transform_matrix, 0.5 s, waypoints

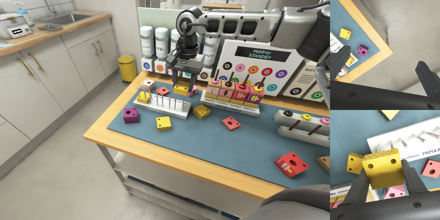R 494 -237 144, 0 0 -100, 69 73 0, 51. L 335 68 440, 0 0 -100, 0 100 0, 110. Base. Head -20 45. Camera 117 -28 445, 67 -24 -71, -34 -94 0
right matrix: -0.725 0.689 -0.004 0.494 0.689 0.725 0.001 -0.237 0.003 -0.002 -1.000 0.144; gripper: 0.051
left matrix: -1.000 -0.002 -0.001 0.335 -0.002 1.000 0.000 0.068 0.001 0.000 -1.000 0.440; gripper: 0.110
base: 0.000 0.000 0.000
head: -0.349 0.784

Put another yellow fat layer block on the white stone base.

right matrix: -0.756 0.654 -0.004 0.497 0.654 0.756 0.001 -0.234 0.003 -0.002 -1.000 0.129; gripper: 0.041
head: -0.349 0.782
